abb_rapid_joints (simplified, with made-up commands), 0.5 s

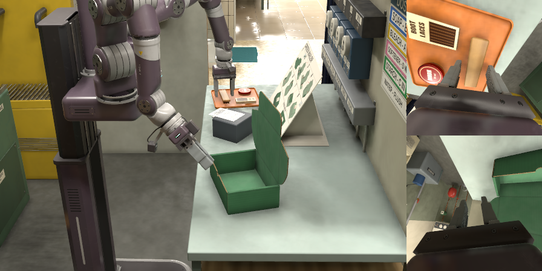R joints 49 1 60 119 -31 -46 -26, 335 -384 193, 67 -23 -70, 0 95 -31, 33. L joints 49 73 -7 93 0 21 53, 347 518 29, -1 -1 -100, -98 -20 1, 58. Torso joints 852. Base. Camera 435 -1665 909, -8 89 -44, 100 7 -3
T_ROB_R: MoveAbsJ [49.5,1.0,60.3,119.3,-30.5,-46.0,-26.2], v10, fine, tool0;
T_ROB_R: g_MoveTo 32.8;
T_ROB_L: MoveAbsJ [48.9,73.2,-7.0,93.0,-0.2,21.5,52.9], v10, fine, tool0;
T_ROB_L: g_MoveTo 58.0;
Set_torso [851.5];
Set_base [0.0,0.0,0.0];

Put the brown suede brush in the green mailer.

T_ROB_R: MoveAbsJ [49.5,1.0,60.3,119.3,-30.4,-46.0,-26.3], v10, fine, tool0;
T_ROB_L: MoveAbsJ [48.9,74.6,-6.6,92.0,-0.3,20.5,53.1], v30, fine, tool0;
Set_base [0.1,0.2,0.0];
